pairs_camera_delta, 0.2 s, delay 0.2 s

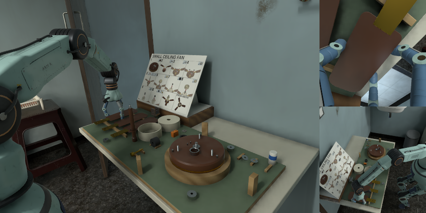R -240 46 1105, 8 94 34, -66 -21 72, 81, tips 0 -60 146, 34 23 146, -38 24 146. Base. Camera 1198, -8 -93 -35

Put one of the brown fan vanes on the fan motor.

position x=+3 y=-29 z=-19 rotation rx=-0.1 ry=+0.0 rz=+0.0 grip=-16 thumb thumb_x=+0 thumb_y=+8 thumb_z=+0 index index_x=-3 index_y=-5 index_z=-1 middle middle_x=+3 middle_y=-4 middle_z=+0
